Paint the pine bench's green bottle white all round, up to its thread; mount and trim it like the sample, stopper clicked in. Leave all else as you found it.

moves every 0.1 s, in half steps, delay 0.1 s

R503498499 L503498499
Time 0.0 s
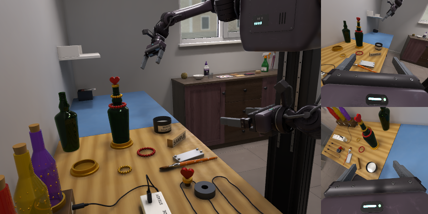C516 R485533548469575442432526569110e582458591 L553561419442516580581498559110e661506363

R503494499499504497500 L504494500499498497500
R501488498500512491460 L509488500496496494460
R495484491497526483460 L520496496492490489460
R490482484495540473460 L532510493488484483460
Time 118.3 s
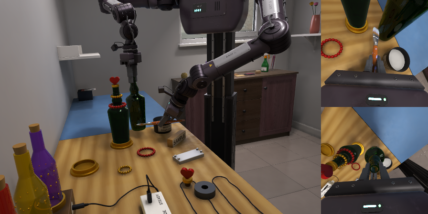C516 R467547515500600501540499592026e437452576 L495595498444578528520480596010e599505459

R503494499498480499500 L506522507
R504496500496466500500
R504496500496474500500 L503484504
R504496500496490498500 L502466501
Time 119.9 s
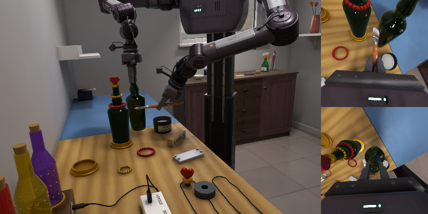C516 R467547515500600501522499597026e437452576 L494573497445579527519480596010e601499453

L501460503
L501464503
L503476504
hold
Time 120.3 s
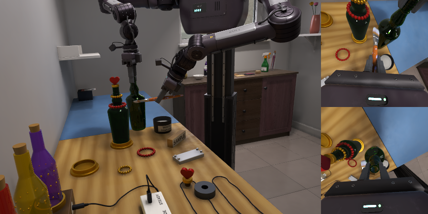C516 R467547515500600501522499597026e437452576 L494565496445579527519480596010e602496450

R503496499
hold
hold
hold
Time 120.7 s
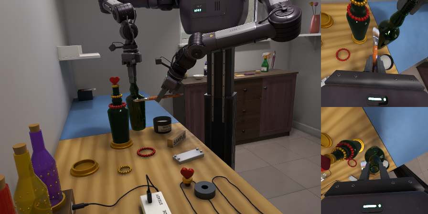C516 R467547515500600501522499597026e437452576 L494565496445579527519480596010e602495450

hold
hold
hold
hold
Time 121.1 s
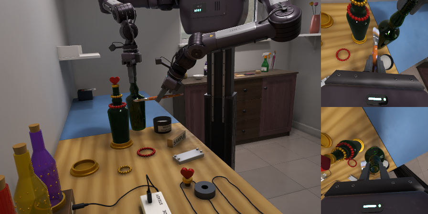C516 R467547515500600501522499597026e437452576 L494565496445579527519480596010e602495450

R503496499498480499500e502492496 L500498504
R503496499498462499500 L497500505
R504494497497472501500 L498514504
L505532504
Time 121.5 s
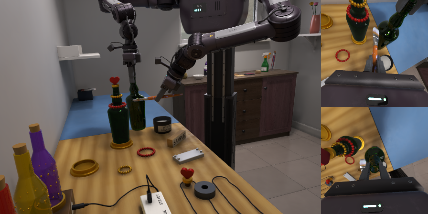C516 R467547515500600501506499600026e437451575 L493565496444578528519480596010e601495450

R505494498496498498500 L506540505
L506540507
L506540507
L506540507
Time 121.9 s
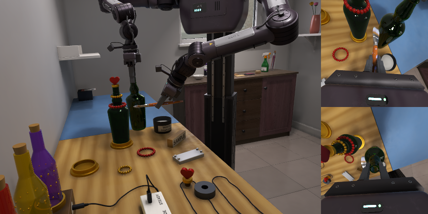C516 R467547515500600501504499600026e437451576 L493573497444578528519480596010e601498452

L504542506
L504540506
L504538506
L506540507
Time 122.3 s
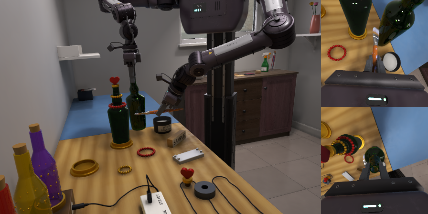C516 R467547515500600501504499600026e437451575 L493582498444578528519480596010e600501455

L506540507
L505538504
L505538504
L505538504
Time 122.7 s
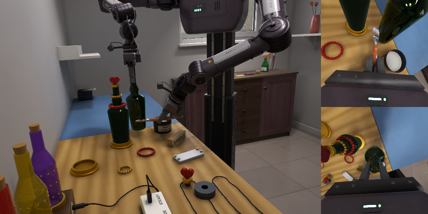C516 R467547515500600501504499600026e437451575 L494591498444578528520480596010e599504458

L504538506
R503496499496496500500 L504536506
R504496500496480500500 L504522506
R505494498497466501500 L504504506
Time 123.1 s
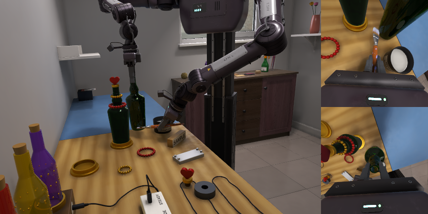C516 R467547515500600501501499600026e437451576 L494599499444578528519480596010e597507461

R505494498498474499500 L504482502
R505496498496490498500 L501464498
L500458496
L500458500
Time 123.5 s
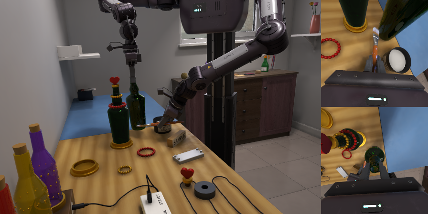C516 R467547515500600501485499599026e437451575 L494594499445579528519480596010e597506460

L502458501
L501458498
R503496499 L501458498
L502458501
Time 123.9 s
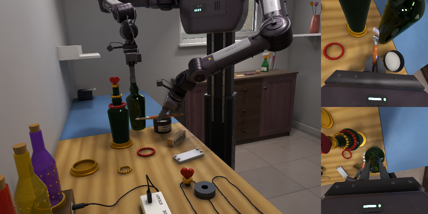C516 R467547515500600501486499599026e437451575 L493586498445579527519480596010e599503457

L502458501
L501458498
L500458500
L500460500
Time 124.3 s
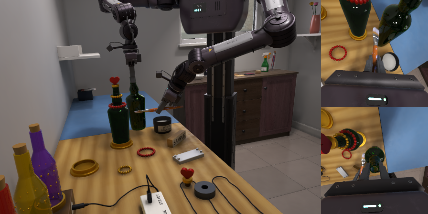C516 R467547515500600501486499599026e437452576 L493577497445579527519480596010e600500454

L502458501
L503458499
L502460501
R504496500498496499500 L501464503
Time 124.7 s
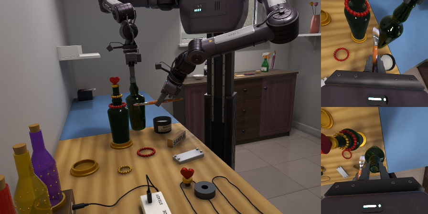C516 R467547515500600501486499599026e437452576 L493568497445579527519480596010e601497451

R504496500498480499500 L501476503
R504496497497464501500 L500492504
R504496497497472501500 L502514505
L504530506
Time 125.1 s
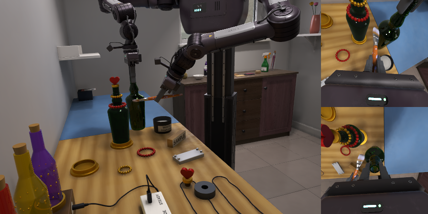C516 R467547515499600501469499595026e437452575 L493565496445579527519480596010e601495450

L504538506
R504494500 L505540509
L505540509
L506540507
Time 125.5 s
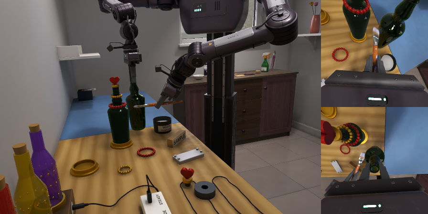C516 R467547515500600501467499595026e437452575 L493573497444578528519480596010e600498452

L506542507
L504542506
L504540506
L506538507
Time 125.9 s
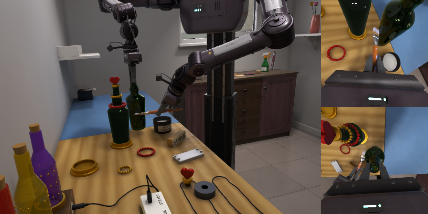C516 R467547515500600501467499595026e437452575 L493583498444578528520480596010e599502456

L506540507
L504540506
L506540507
L506538507
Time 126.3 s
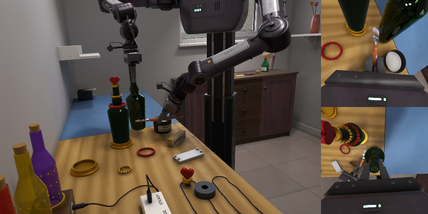C516 R467547515500600501467499595026e437452575 L493591499444578528520480596010e598504458

L504538506
L505536504
R503496499496500498500 L504520491
L507498477
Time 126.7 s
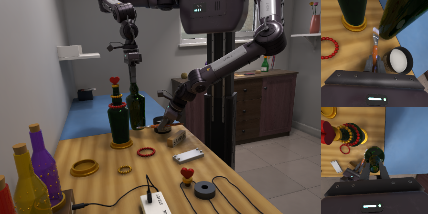C516 R467547515500600501467499595026e437452575 L494599500445578528520480596010e596507461

L509462471
L518436475
L551442495500500496500e550480470
R505496503502504501500 L578464517497502492500
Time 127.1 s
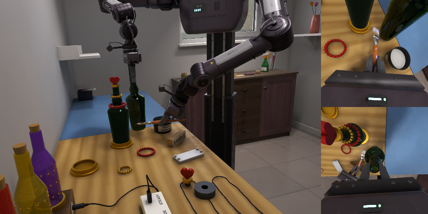C516 R467547514500600500467500595026e438452577 L497590494445579528520480596010e600503457

R505494503500522500500 L575476538496510485500
R504494502500546500500 L560478551496516476500
R499498502500568500500e500496496 L537478553493520472500e478492494
R499498502500582500500 L522480552491522472500e433490501
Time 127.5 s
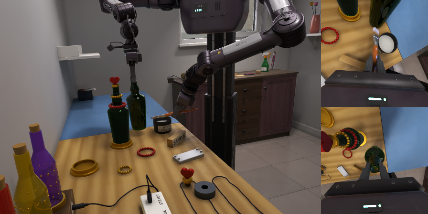C516 R467547515500600500499500600026e438452577 L512584504461587530527480594010e605500453

R502496501500588500500 L514486549492520470500e411486506
R504496502500586500500 L512496541492516470500
R504496500500574500500 L506512529490510471500
R506494501500556500500 L500526518487506472500
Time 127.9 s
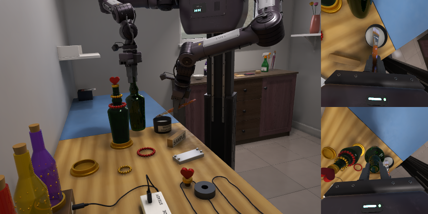C516 R467547514500600500553500585026e438452577 L514583512482594528533479592010e591499455

R504494502500532500500 L498526510490502480500
R504496502 L498518504494500488500
L504508502498498499500
L507498499502496510500
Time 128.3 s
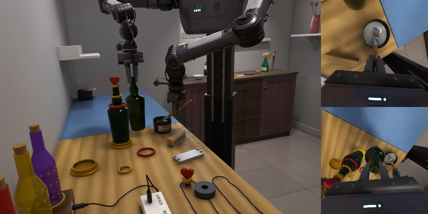C516 R467547515500600500569500572026e438452577 L513588514495597522532481593010e578499462

L511490496507494519500
L512484497510492525500
L514484498510490529500
L512484497510488529500
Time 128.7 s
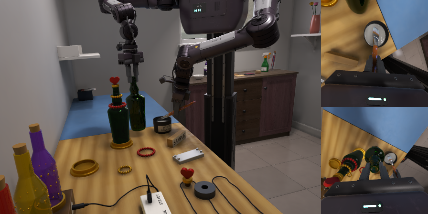C516 R467547514500600500569500572026e438452576 L515586513480594527530480593010e588500457

L511486496508490521500
L507490499505496513500
L504496502504498506500
hold
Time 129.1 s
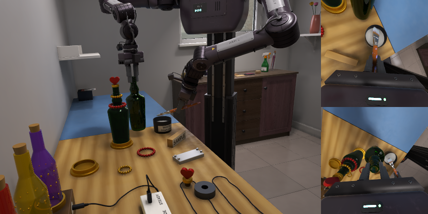C516 R467547515500600500569500572026e438453577 L516584512466589530527479594010e602500454

hold
hold
hold
hold
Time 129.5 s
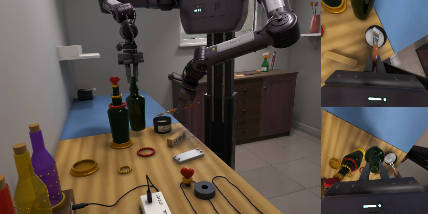C516 R467547515500600500569500572026e438453577 L516584513466589530527479594010e603500454

hold
hold
hold
hold
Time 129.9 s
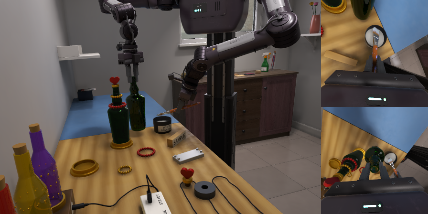C516 R467547515500600500569500573026e438453577 L516584513466589530527479594010e603500454

hold
hold
hold
hold
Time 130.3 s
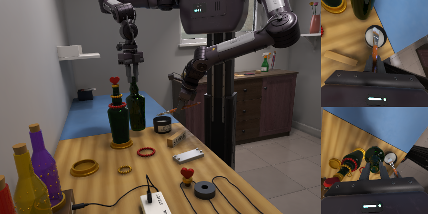C516 R467547515500600500569500572026e438453577 L516584513466589530527479594010e603500454

hold
hold
hold
hold
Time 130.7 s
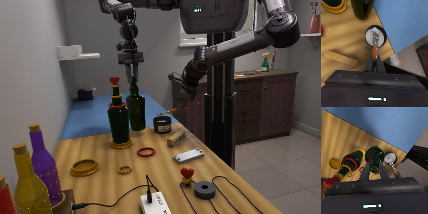C516 R467547515500600500569500572026e438453577 L516584513466589530527479594010e603500454

hold
L497502488500498504500
L490506471500494509500
L478510448503488517500
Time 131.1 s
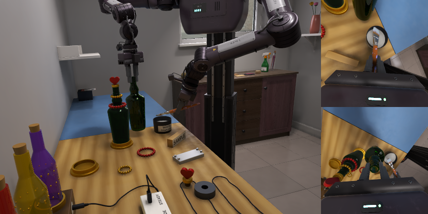C516 R467547515500600500569500572026e438453577 L515584510464588530526479594010e603500454

L465514430503486521500
L446512428504488520500
L428512441504492515500
L429528464502496510500
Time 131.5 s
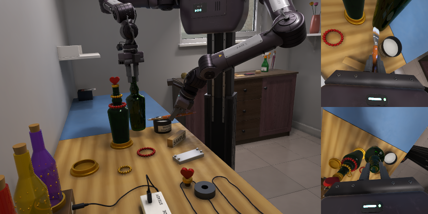C516 R467547514500600500569500573026e438453577 L505587496449581528521479596010e607500453

L442546486499498506500
L469550505
L492542521
L502524528
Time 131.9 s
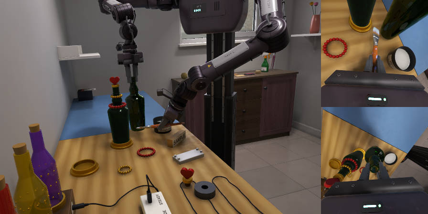C516 R467547515500600500569500572026e438453577 L494597494446580528520480596010e597504458

L501502525
L502482514
L501466507
L500458500502502501500
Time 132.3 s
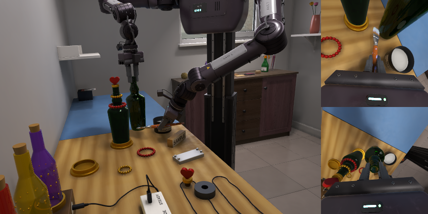C516 R467547515500600501569499573026e437452576 L494597498446580527519480596010e596506460

L502458501
L504458502
L504458502
L502458501
